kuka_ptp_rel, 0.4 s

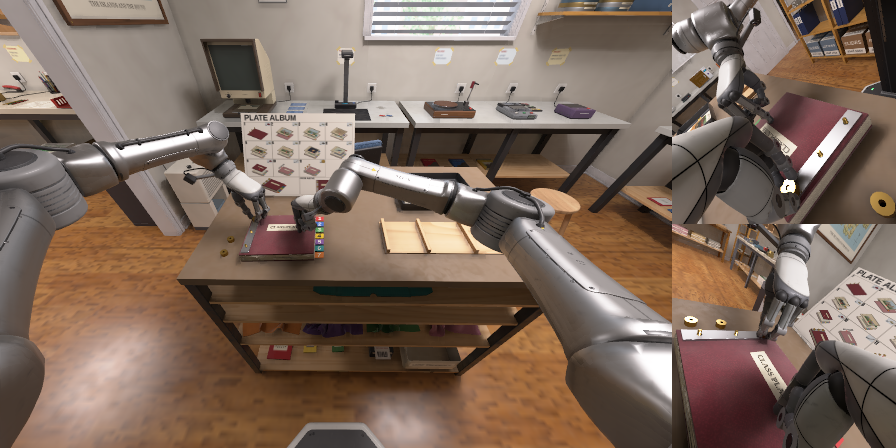R joints 72 31 -64 87 -118 51 -146, 635 108 43, 0 18 -98, 76 63 12, 0, tips 22 48 87, 18 54 135, 7 47 80, -11 44 72. L joints 80 56 -79 70 133 -76 -84, 688 262 51, 1 -1 -100, 29 96 -1, 12, tips 16 -35 134, 26 -63 135, 7 -64 135, -11 -47 60. Torso joints 690. Base. Head 0 42. Camera 139 2 515, 74 0 -67, 0 -100 0

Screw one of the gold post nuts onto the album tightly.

R: PTP_REL {A1 -0.07, A2 -0.09, A3 -0.07, A4 -0.02, A5 -0.18, A6 -0.05, A7 0.08}
L: PTP_REL {A1 3.44, A2 -15.13, A3 -1.77, A4 -19.23, A5 -8.54, A6 -28.16, A7 -40.77}
L: GRIP(0.0)
L: SET_thumb({thumb_x -0.1, thumb_y 3.3, thumb_z 1.2})
L: SET_index({index_x -0.1, index_y -1.0, index_z 0.2})
SET_torso({t1 1.5})
